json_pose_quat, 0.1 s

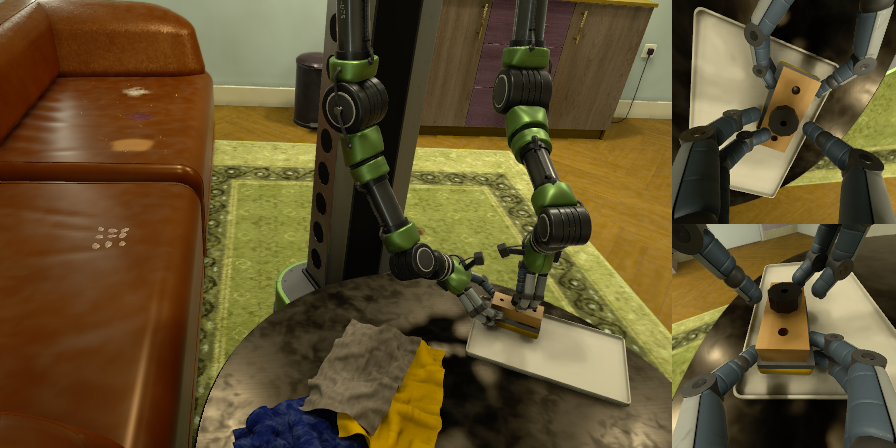R 382 59 511, 62 60 -50, 70 -72 0, 50, tips 0 -33 145, 12 32 146, -12 37 146. L 419 89 562, -1 -1 -100, -82 57 0, 39, tips 0 29 145, 12 -33 147, -12 -21 144. Base. Camera 1006 -758 1284, -72 44 -53, 47 88 9
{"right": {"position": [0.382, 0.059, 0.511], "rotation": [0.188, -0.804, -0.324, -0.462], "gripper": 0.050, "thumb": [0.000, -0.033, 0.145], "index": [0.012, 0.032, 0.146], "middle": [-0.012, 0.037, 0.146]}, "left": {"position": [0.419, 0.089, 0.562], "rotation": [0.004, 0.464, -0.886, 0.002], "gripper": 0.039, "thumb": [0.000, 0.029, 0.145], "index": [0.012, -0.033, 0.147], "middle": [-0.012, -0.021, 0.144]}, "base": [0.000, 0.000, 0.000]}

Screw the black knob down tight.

{"right": {"position": [0.384, 0.061, 0.513], "rotation": [0.189, -0.802, -0.326, -0.463], "gripper": 0.035, "thumb": [0.000, -0.019, 0.142], "index": [0.012, 0.020, 0.144], "middle": [-0.012, 0.018, 0.142]}, "left": {"position": [0.419, 0.089, 0.561], "rotation": [0.003, 0.464, -0.886, 0.001], "gripper": 0.054, "thumb": [0.000, 0.034, 0.146], "middle": [-0.012, -0.039, 0.146]}}
